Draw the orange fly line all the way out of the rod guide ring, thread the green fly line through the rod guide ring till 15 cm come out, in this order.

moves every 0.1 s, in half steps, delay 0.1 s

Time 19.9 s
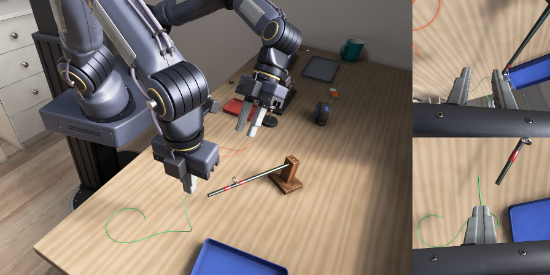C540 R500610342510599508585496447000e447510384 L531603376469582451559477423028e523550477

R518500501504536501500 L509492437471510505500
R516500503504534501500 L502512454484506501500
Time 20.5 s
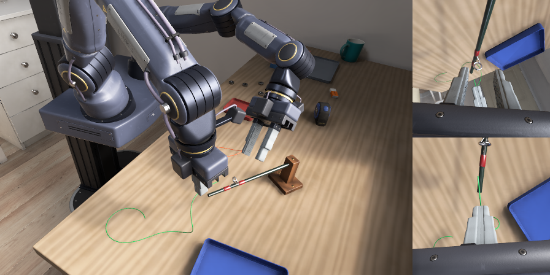C540 R505611342511599508561500421000e451511384 L532607361463572441555466424033e520563466

R522510514
R524512516500500500500
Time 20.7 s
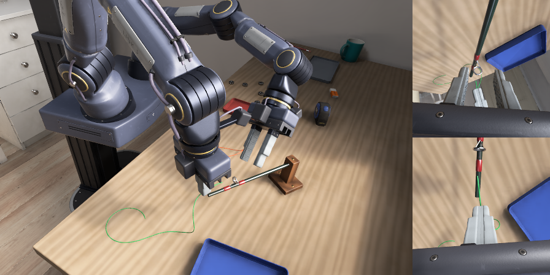C540 R507612343512599508559500419000e453512384 L531608360463572441555466424033e520563466

R520512516 L500498502
R510506510
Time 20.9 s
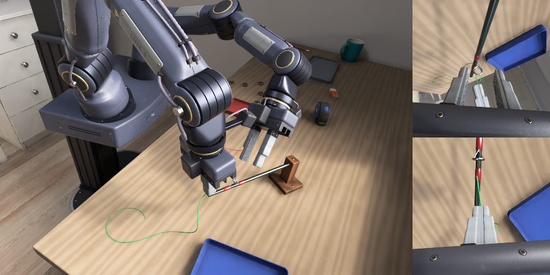C540 R510614344511599508559500419000e455512384 L531608360463572441555466424033e520563466

hold
hold
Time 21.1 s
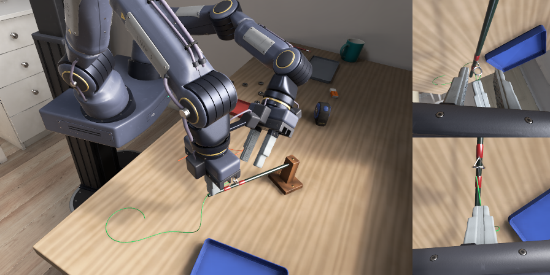C540 R511614345511599508559500419000e455513384 L531608360463572441555466424033e520563466

hold
R504494503
R510492502
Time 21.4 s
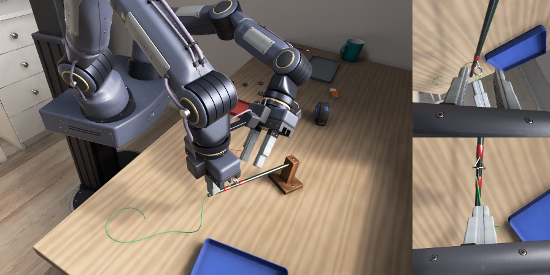C540 R511614345511599508559500419000e456513384 L531608360463572441555466424033e520563466

R511492504
R511496508
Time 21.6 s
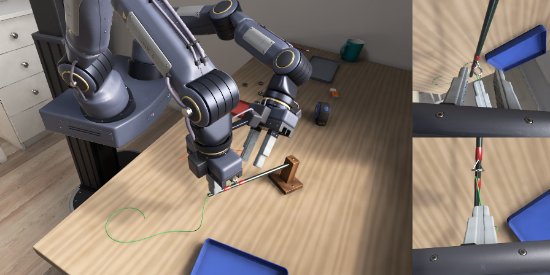C540 R512614345512599508559500419000e456513384 L531608360463572441555466424033e520563466

R512500510500500498500
R512504512503500496500
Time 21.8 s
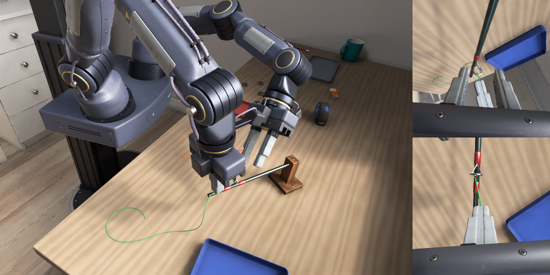C540 R514614346512599508559500419000e457513385 L531608360463572441555466424033e520563466

R512506514505500493500
R512506514508500487500
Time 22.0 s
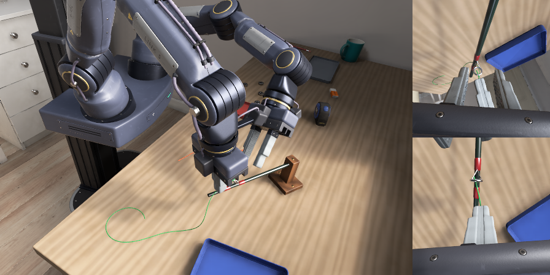C540 R515614346513599509559500419000e457513384 L531608360463572441555466424033e520563466

R512504512511500484500
R516502515511500482500
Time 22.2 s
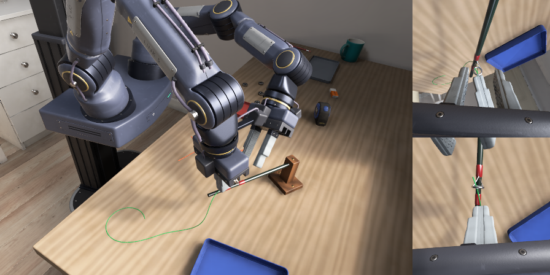C540 R517615348518597513559500419000e456514382 L531608360463572441555466424033e520563466

R514502513509500485500
R510500510508500489500
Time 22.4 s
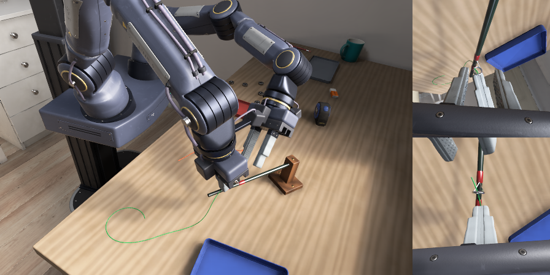C540 R518616349525595517559500419000e455514381 L531608360463572441555466424033e520563466

R505498507
hold
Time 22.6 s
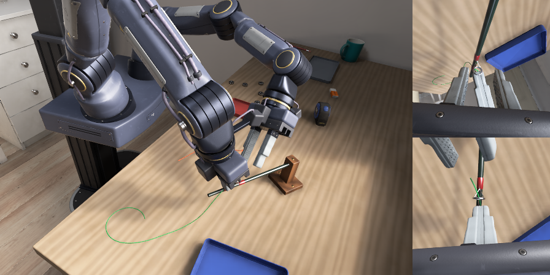C540 R519616350527594520559500419000e455515380 L531608360463572441555466424033e520563466

hold
hold
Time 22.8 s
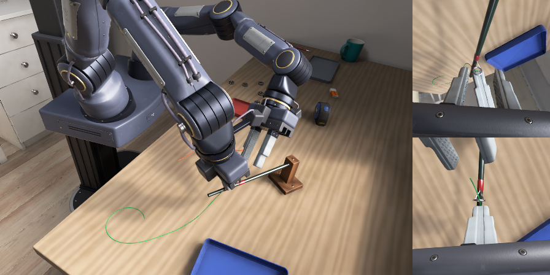C540 R520616350527594520559500419000e455514380 L531608360463572441555466424033e520563466

L488506498496498497494
L479512492491494494489
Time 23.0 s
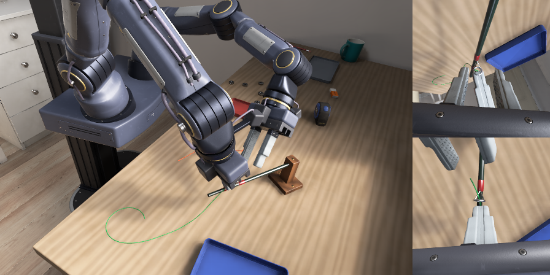C540 R520616350527594520559500419000e455514380 L530609360464571440555465425033e521562467

L475516490489494492500
L478516488491496492500
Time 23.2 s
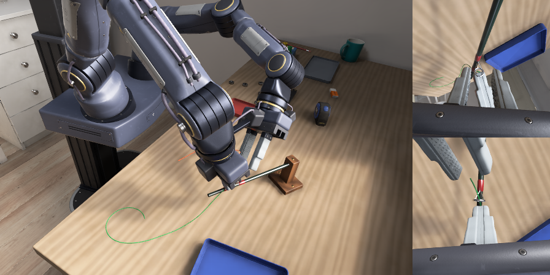C540 R520616350527594520559500419000e455514380 L528611358468570436556460427022e522561470

L482516487
L488514488
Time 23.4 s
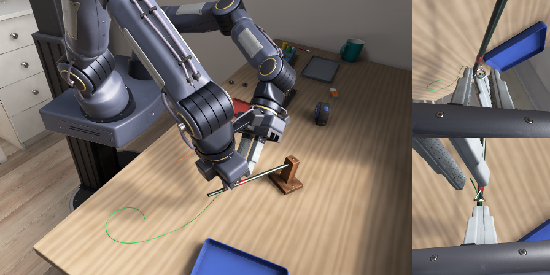C540 R520616350527594520559500419000e455514380 L526613356469569435556458428022e522561469

L495508493
hold
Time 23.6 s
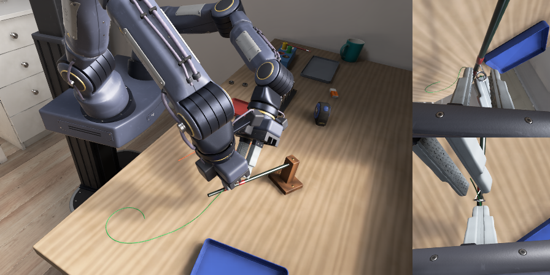C540 R520616350527594520559500419000e455514380 L525614355469569435556458428022e522562469

hold
L497498504500498500478
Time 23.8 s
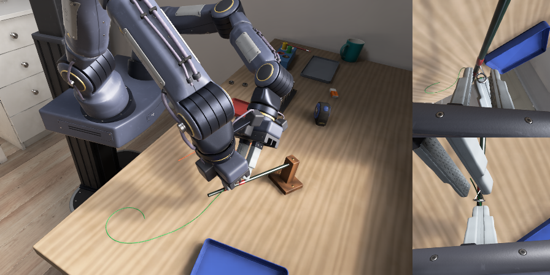C540 R520616350527594520559500419000e455514380 L525614355469569435556458428022e521562468

hold
hold
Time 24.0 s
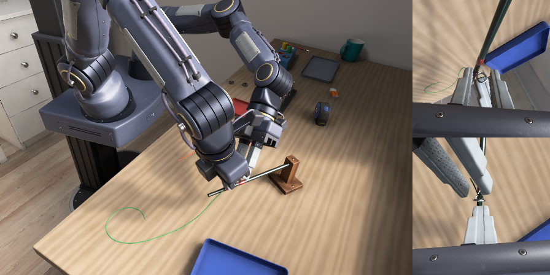C540 R520616350527594520559500419000e455514380 L525614355470569435556458429022e521562468

hold
hold
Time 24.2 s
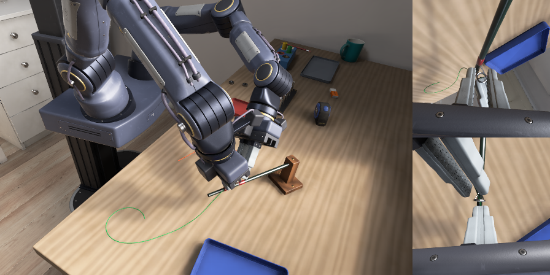C540 R520616350527594520559500419000e455514380 L525614355470569435556458429001e521562468

hold
hold
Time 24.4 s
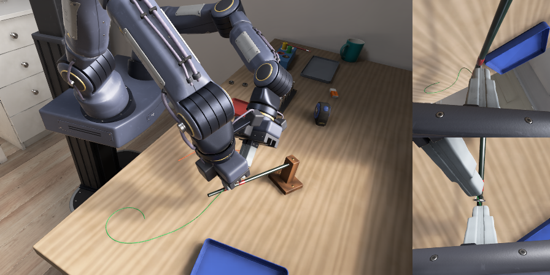C540 R520616350527594520559500419000e455514380 L525614355470569435556458429000e521562468

hold
R498498502500500498518
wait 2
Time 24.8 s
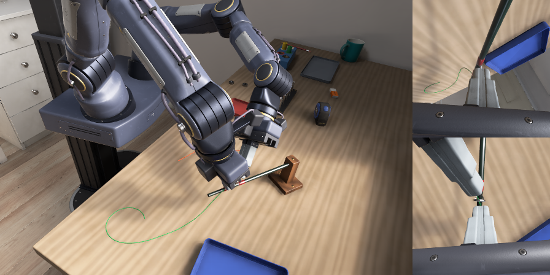C540 R519616350528594520559500419000e455514380 L525614355470569435556458429000e521562468

hold
hold
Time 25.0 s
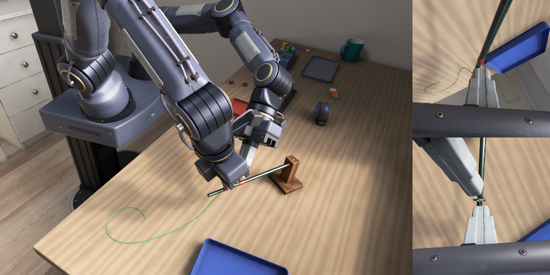C540 R519616350528594520559500419007e455514380 L525614355470569435556458429000e521562468

hold
R498490502 L503496507502500500500
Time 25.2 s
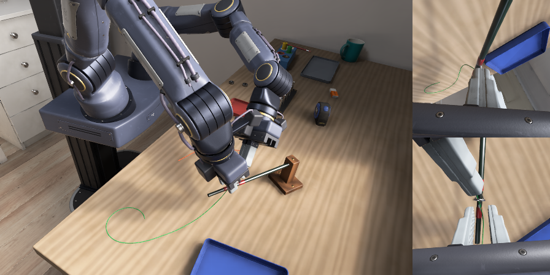C540 R519616350528594520559500419018e455514380 L525614355470570435556458429000e521562468

R492478499 L508494512506496501500
R487464496 L513494521514490502500
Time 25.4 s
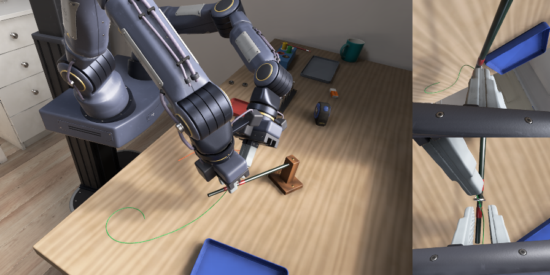C540 R519615350528594520559500419018e453514381 L526614356470570436557459428000e521561468

R483454491 L519494530522486504500
R478444486500500500517 L524492537526482505500
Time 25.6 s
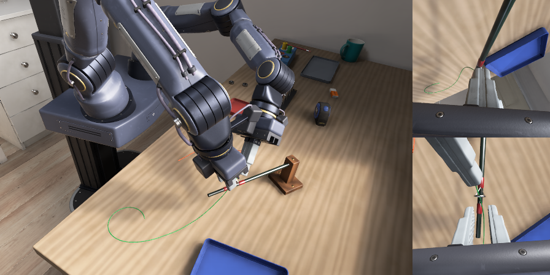C540 R518611349528594520559500419018e451512382 L527614358471574439560464429000e520559468

R469434482 L527494543528480503500
R463426479500500500531 L525500551530478501500
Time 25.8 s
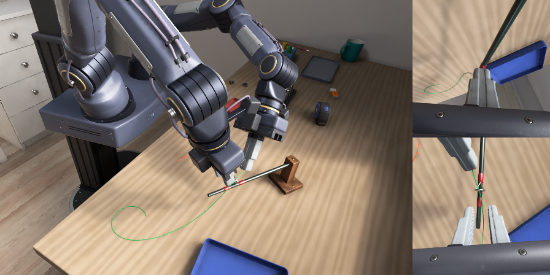C540 R515604347528594520559500419018e447511383 L531613362474579444566472430000e519556468

R463426477 L524504557530476501500
R471438481500500502520 L521512563530476501500
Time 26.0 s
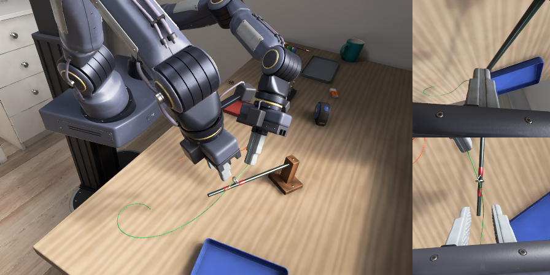C540 R511596344528594520559500419043e443509384 L533613368478585452572480433000e518552469

R480456488 L518518568528478501500
R487474494 L515524566527478499500
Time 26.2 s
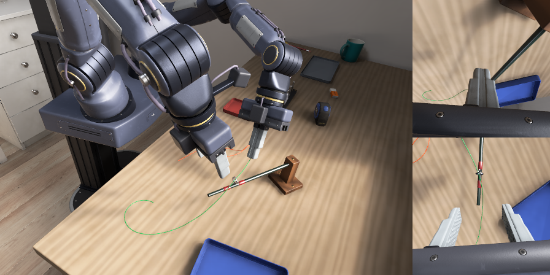C540 R508590342528594520558500419055e441508385 L536615374482590459578488438000e518549471

R494488499 L512526559525478498500
L506530546523480498500
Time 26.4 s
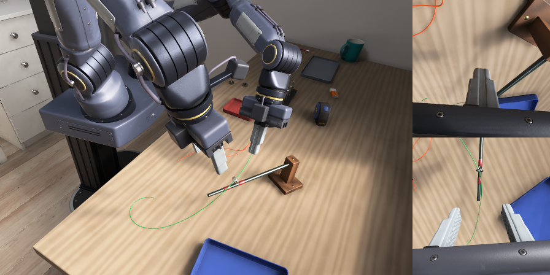C540 R507588342528594520559500419055e440508385 L537618381485593467583493444000e518547473

L504536535519482497500e501504496
L502542525515484497500e501510492
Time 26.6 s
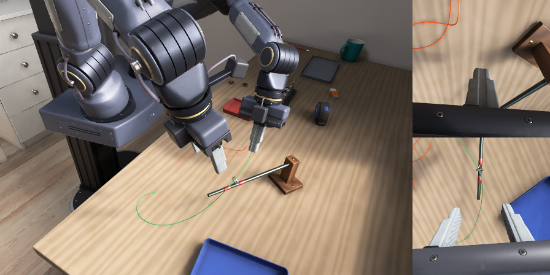C540 R507588342527594520559500419055e440508385 L538621386488596473587497450000e517547472

L499546518513486496500e497514481
L496544511513488498500e492516478
